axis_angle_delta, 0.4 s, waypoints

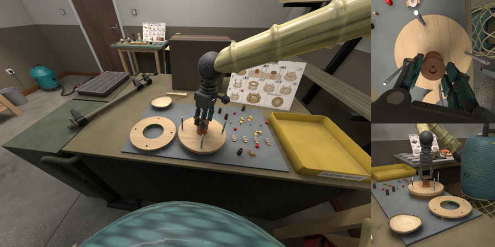R 556 -14 144, 1 1 -100, -87 50 0, 51. Camera 132 11 517, 72 10 -69, 13 -99 0

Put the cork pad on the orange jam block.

position: -0.1 -0.1 -1.9; gripper: 4.0
